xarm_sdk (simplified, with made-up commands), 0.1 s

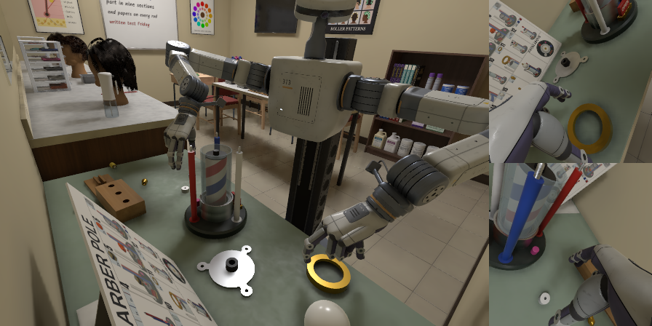R 504 -158 128, 1 0 -100, 91 41 0, 94, tips 15 -8 124, 23 101 126, 7 102 125, -10 40 66, -22 39 60. L 491 341 67, 0 0 -100, -70 72 0, 96, tips 15 12 123, 24 -105 125, 6 -106 125, -10 -41 66, -22 -39 60. Base. Camera 932 446 470, -69 -58 -44, -66 75 5
right.set_servo_cartesian([503.7, -157.9, 127.7, 179.8, 0.3, 114.0])
right.set_gripper_position(831)
right.move_thumb(15.0, -7.5, 124.4)
right.move_index(23.5, 101.0, 125.8)
right.move_middle(6.6, 101.6, 125.4)
right.move_ring(-10.1, 40.3, 66.1)
right.move_little(-21.7, 38.8, 59.5)
left.set_servo_cartesian([491.4, 341.1, 66.5, 179.9, -0.1, -135.8])
left.set_gripper_position(850)
left.move_thumb(14.6, 11.7, 123.1)
left.move_index(23.6, -104.9, 124.6)
left.move_middle(6.4, -106.1, 124.8)
left.move_ring(-10.1, -40.7, 65.9)
left.move_little(-21.7, -38.6, 59.7)
base.move(0.0, 0.0, 0.0)

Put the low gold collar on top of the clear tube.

right.set_servo_cartesian([501.9, -167.8, 105.7, 179.8, 0.3, 110.5])
right.set_gripper_position(829)
right.move_thumb(14.2, -7.8, 124.6)
right.move_index(23.3, 100.2, 125.8)
right.move_middle(6.6, 102.4, 125.4)
right.move_ring(-10.2, 40.4, 65.6)
right.move_little(-21.4, 38.7, 59.5)
left.set_servo_cartesian([491.3, 341.1, 66.6, 179.9, -0.1, -135.8])
left.move_thumb(14.6, 11.9, 123.5)
left.move_index(23.6, -105.2, 124.4)
left.move_ring(-10.1, -40.7, 66.0)
left.move_little(-21.4, -38.6, 59.8)
